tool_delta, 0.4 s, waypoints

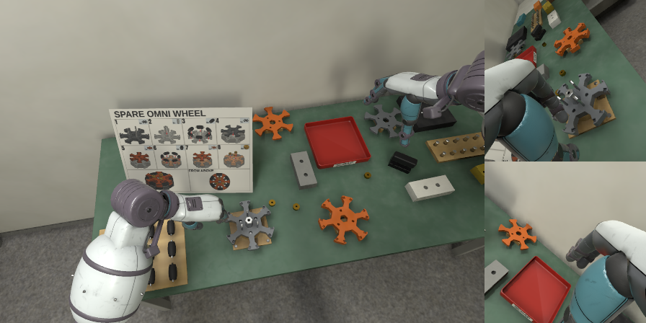R 346 583 463, 0 100 0, -36 0 93, 119, tips 21 -14 152, 30 130 154, 6 130 155. L -115 770 263, 0 100 8, -96 2 -29, 20, tips 21 -30 153, 23 -86 155, 9 -55 93. Base. Camera 1687, -3 86 51, 100 3 0

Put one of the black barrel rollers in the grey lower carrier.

R500500500 L501610510498506511499t500500500i499501500m500500500 B500500500
